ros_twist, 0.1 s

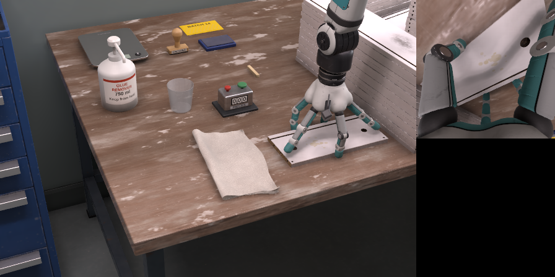R 385 -256 18, 0 0 -100, 71 -71 0, 125, tips 0 -67 150, 117 -38 125, 40 59 149, -41 59 149, -118 -38 123. Camera 213 875 797, 31 -75 -58, -92 -38 0

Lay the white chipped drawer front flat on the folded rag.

twist: {linear: {x: 0.006, y: 0.002, z: 0.094}, angular: {x: 0.00, y: 0.00, z: 0.00}}
gripper: {position: 0.110}
thumb: {thumb_x: 0.000, thumb_y: 0.000, thumb_z: 0.000}
index: {index_x: 0.000, index_y: 0.000, index_z: 0.000}
middle: {middle_x: 0.000, middle_y: 0.000, middle_z: 0.000}
ring: {ring_x: 0.000, ring_y: 0.000, ring_z: 0.000}
little: {little_x: 0.000, little_y: 0.000, little_z: 0.000}
